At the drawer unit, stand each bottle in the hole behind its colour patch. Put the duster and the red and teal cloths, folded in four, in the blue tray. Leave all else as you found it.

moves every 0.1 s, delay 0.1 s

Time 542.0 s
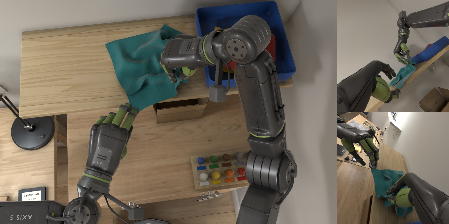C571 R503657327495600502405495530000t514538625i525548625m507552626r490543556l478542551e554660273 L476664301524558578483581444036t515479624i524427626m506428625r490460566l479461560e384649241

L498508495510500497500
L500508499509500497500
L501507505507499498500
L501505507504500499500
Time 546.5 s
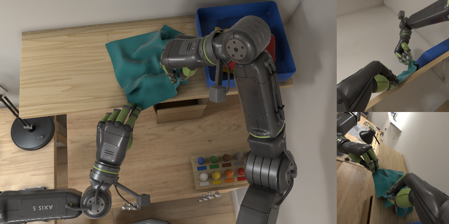C571 R503657327495600502405495530000t514538625i525548625m507552626r490543556l478542551e554660273 L478669309526541588489591461000t515458626i524449626m505449627r490460559l479461553e387661245

Ll500499499
Lr499499499l500499499
hold
Lr500499499l500499499
Lr500499499
Lr500498499
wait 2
R498496497 L498496497499500500500
R498493495 L497492496498501500500
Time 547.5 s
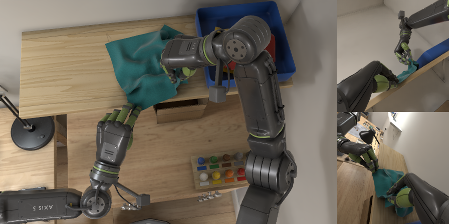C571 R503657327495600502405495530000t514538625i525548625m507552626r490543556l478542551e554660273 L478669309526541588489591461000t515458626i524449626m505449627r490457556l478458551e387661245

R497488492 L496486494497502501500
R495485489 L494480493496502502500e492480493
R494483484 L492475491494502502500e490474490
R493482481502501500500e503491498 L490474489493503502500e485472486
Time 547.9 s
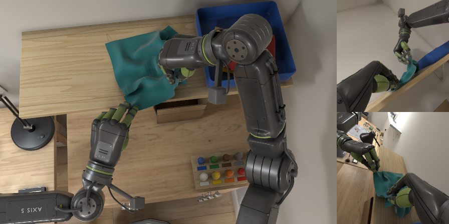C571 R502652324495600502405495530000t514538625i525548625m507552626r490543556l478542551e553658273 L476663307527546585486589456000t515458626i524449626m505450627r490457556l478458551e384655243

R491483478504502499500e509493495 L488475486492505501500
R489486475505502499500e509495496 L485477485491506501500
R487488472506501500500 L483479485491506501500
R487489472507501500500 L482480486491506501500
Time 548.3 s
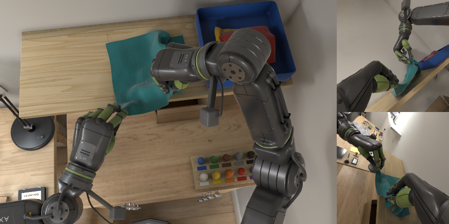C571 R498645314496600508405494532000t514538625i525548625m507552626r490543556l478542551e556655271 L471654302532557576481582446000t515458626i524449626m505450627r490457556l478458551e377644236

R487492473507502500500 L482482485491506500500
R488494474506502500500 L483482485491506500500
R487496473504502500500 L483485484491506501500
R487498473501502501500 L484488484491506501500
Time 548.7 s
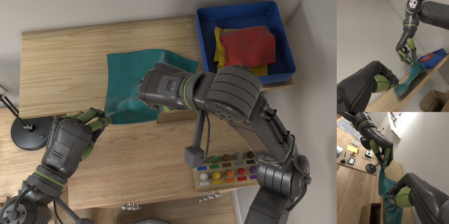C571 R493643304497598518406491534000t514538625i525548625m507552626r490543556l478542551e559656270 L464647295538567564476574437000t515457626i524449626m505450627r490457556l478458551e368637224

R487501474498501502500 L485492484490505501500
R487505476495501503500 L486496484489504501500e491485474
R487507476494501503500 L486499483489503501500e492487475
R487508477494501503500 L487501482490503501500
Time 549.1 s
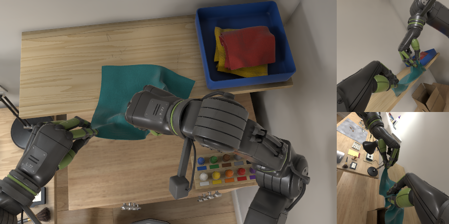C571 R487644293494599514407489536000t514538625i525548625m507552626r490543556l478542551e559656271 L457645288541576551470564429000t515457626i524449626m505450627r490457556l478458551e363630213

R487510478495501504500 L488502481490503501500
R488513479495502503500 L487503482489503501500
R489516481494502502500 L488505483489504501500
R490517484494501502500 L488508485489504502500
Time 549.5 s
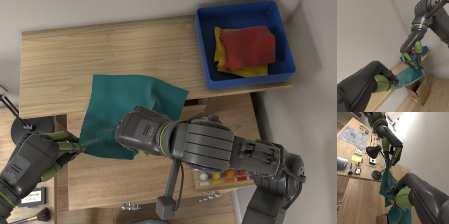C571 R481649283490599507409488540000t514538625i525548625m507552626r490543556l478542551e558660271 L452646280542583537466552421000t515457626i524450626m505450627r490457556l478458551e359628204

R491520487495500501500 L489512487489503502500
R491522489495500500500 L490516488489502502500
R491525491494500499500 L490520490489501502500
R492526493494500499500 L490524492489501502500e495507498
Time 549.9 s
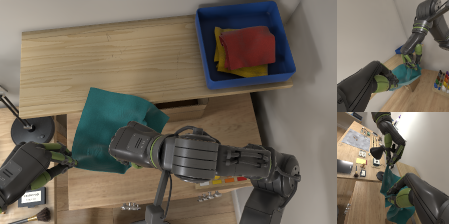C571 R477659278489599499409491541000t514538625i525548625m507552626r490543556l478542551e558665272 L447653274541589521462538416000t515457626i524450626m505450627r490457556l478458551e356631201

R493526494495500500500 L491527493490501502500
R494526494495500500500 L492529494490501502500
R495527495495500499500 L493530495490501502500
R496527496496500499500e504516497 L494530496491501502500
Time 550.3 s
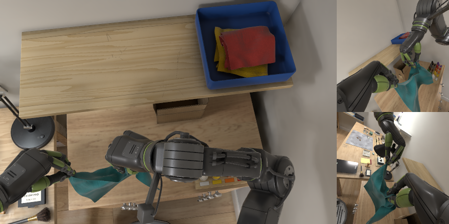C571 R474671276490599491409495542000t514538625i525548625m507552626r490543556l478542551e558672271 L443665271539592506460523411000t515457626i524450626m505450627r490457556l478458551e353635201

R497528496496500500500e507515495 L495531497493501502500
R498528496497500500500e505516495 L496531497494501502500
R498526497497500500500 L498529497496502503500
R499524497497500500500 L499528498497502503500e500505506
